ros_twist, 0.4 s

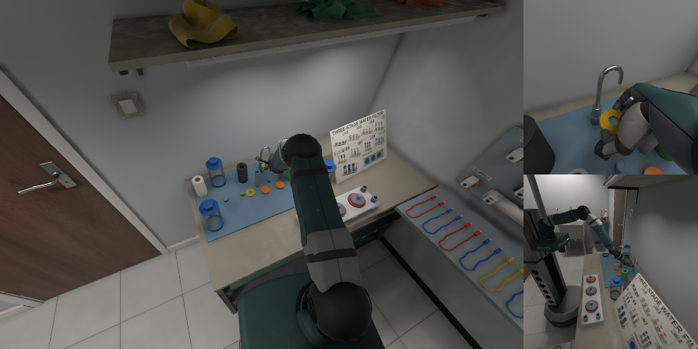R 770 11 82, 31 41 -86, 81 -59 1, 27, tips 16 18 107, 16 75 107, 6 44 64. Base. Head -10 49. Camera 17 159 893, 65 -11 -75, -17 -98 0

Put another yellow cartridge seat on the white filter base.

twist: {linear: {x: -0.080, y: -0.095, z: 0.152}, angular: {x: 0.00, y: 0.00, z: -0.14}}
gripper: {position: 0.012}
thumb: {thumb_x: 0.000, thumb_y: 0.000, thumb_z: 0.000}
index: {index_x: 0.001, index_y: -0.005, index_z: 0.000}
middle: {middle_x: 0.000, middle_y: 0.003, middle_z: -0.003}
cmd_vel: {linear: {x: 0.000, y: 0.000}, angular: {z: 0.000}}
head: {pan: 0.00, tilt: 0.00}
